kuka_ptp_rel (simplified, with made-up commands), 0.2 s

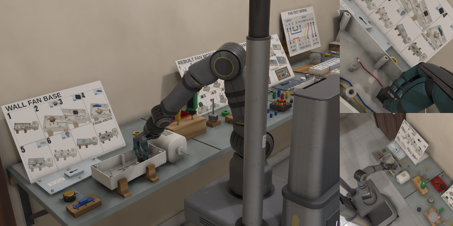R joints 112 -10 132 131 -48 10 70, 448 126 64, 3 0 -100, 100 -1 3, 14, tips 13 25 104, 18 51 105, 3 51 105. Torso joints 458. Base. Camera -542 859 703, 70 -62 -36, -68 -73 -5

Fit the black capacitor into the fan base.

PTP_REL {A1 -0.37, A2 0.21, A3 -0.14, A4 0.04, A5 -0.15, A6 0.28, A7 0.21}
GRIP(16.1)
SET_thumb({thumb_x 0.0, thumb_y -5.6, thumb_z 1.0})
SET_index({index_x 0.2, index_y 5.8, index_z 1.1})
SET_middle({middle_x -1.0, middle_y 4.2, middle_z 0.7})
